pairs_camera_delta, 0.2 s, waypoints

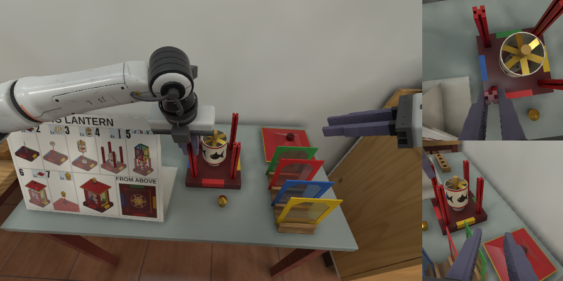R 302 -36 459, -64 4 77, 61 -58 54, 36. L -55 25 501, 2 48 88, 100 4 -4, 17. Base. Head 0 47. Camera 550, 0 -69 -73

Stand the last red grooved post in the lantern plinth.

R: position x=+0 y=+0 z=+0 rotation rx=-0.2 ry=-0.3 rz=-0.6 | L: position x=+0 y=+2 z=+1 rotation rx=+0.3 ry=-0.1 rz=-0.1 grip=+19 | base forward=+0 left=+0 turn_left=+0.0 | head pan=-0.1 tilt=+0.0
